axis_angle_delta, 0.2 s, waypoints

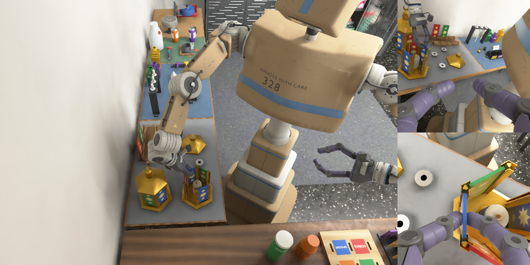R 415 -232 134, -42 27 -87, 51 86 3, 0, tips 0 -8 146, 0 8 147. L 289 186 398, -10 -93 -35, -92 -5 39, 20, tips 0 18 146, 0 -18 146. Base. Camera 886 114 1074, -54 -35 -77, -53 85 0

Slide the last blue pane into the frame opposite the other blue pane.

right position: 0.0 0.0 1.4; rotation: 0.11 -0.68 -0.72 0.1; gripper: 0.5; thumb: 0.0 -0.4 -0.1; index: 0.0 0.4 -0.1
left position: 0.0 0.0 0.0; gripper: 1.9; thumb: 0.0 0.1 0.0; index: 0.0 -0.1 0.0
base: 0.0 0.0 0.0
